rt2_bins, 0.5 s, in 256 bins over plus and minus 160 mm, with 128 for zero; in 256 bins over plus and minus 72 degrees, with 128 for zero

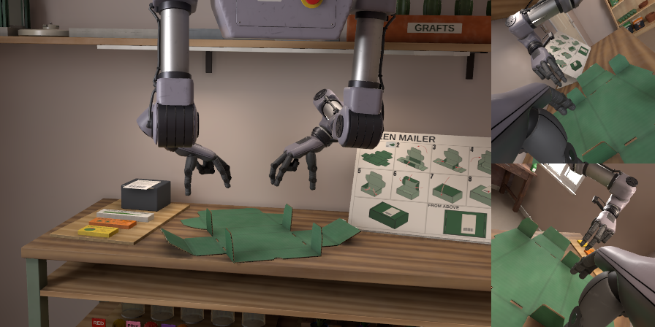R 287 -112 134, -1 17 -98, -14 97 17, 96, tips 15 -10 124, 25 100 126, 5 103 125, -11 40 66, -27 38 59. L 253 132 134, 4 -17 -98, -14 98 -17, 92, tips 15 5 125, 25 -101 126, 5 -104 125, -11 -40 66, -27 -38 60. Base. Camera -1402 272 495, 97 -14 -18, -14 -99 2

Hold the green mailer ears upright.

0 128 130 113 128 128 128 100 128 142 128 127 114 129 128 114 128 128 128 128 128 128 128 128 125 113 128 128 128 112 128 115 128 127 142 128 128 142 128 128 128 128 128 128 128 128 128 128
